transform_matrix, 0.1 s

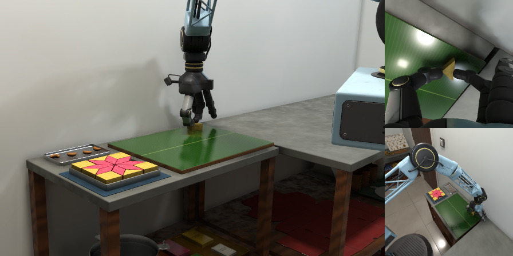R 694 -461 814, 0 -3 -100, 3 -100 3, 21, tips 0 -25 157, 30 116 164, 0 19 160, -30 117 164. Camera 99 906 1174, 39 -89 -24, -91 -41 2
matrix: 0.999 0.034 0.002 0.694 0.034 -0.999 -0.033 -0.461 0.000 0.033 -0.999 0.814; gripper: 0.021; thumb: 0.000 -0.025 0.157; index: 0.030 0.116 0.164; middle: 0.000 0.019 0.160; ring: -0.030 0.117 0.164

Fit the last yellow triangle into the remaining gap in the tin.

matrix: 0.999 0.034 0.002 0.694 0.034 -0.999 -0.034 -0.462 0.001 0.034 -0.999 0.827; gripper: 0.006; thumb: 0.000 -0.021 0.157; index: 0.030 0.114 0.165; middle: 0.000 0.014 0.158; ring: -0.030 0.114 0.165
